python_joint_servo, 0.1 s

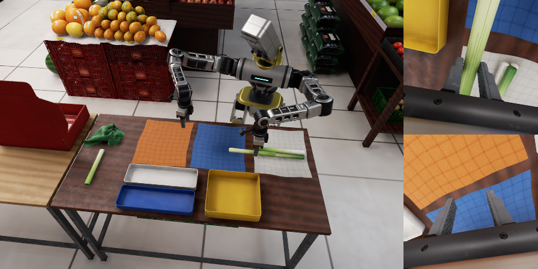R joints 123 64 -121 103 -76 86 -55, 425 -333 142, 0 1 -100, -100 1 0, 50. L joints 104 20 -102 84 -81 84 -16, 499 69 135, 8 2 -100, -98 -20 -9, 24. Torso joints 341. Base. Camera 1405 106 1159, -65 -23 -72, -33 94 0
right.servo_j([2.149, 1.115, -2.117, 1.798, -1.331, 1.500, -0.957])
right.gripper.move(0.050)
left.servo_j([1.824, 0.355, -1.774, 1.462, -1.406, 1.468, -0.288])
left.gripper.move(0.024)
torso.move(0.341)
base.move(0.000, 0.000, 0.000)

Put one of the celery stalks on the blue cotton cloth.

right.servo_j([2.152, 1.143, -2.117, 1.789, -1.343, 1.515, -0.988])
left.servo_j([1.809, 0.247, -1.765, 1.450, -1.409, 1.459, -0.183])
left.gripper.move(0.000)
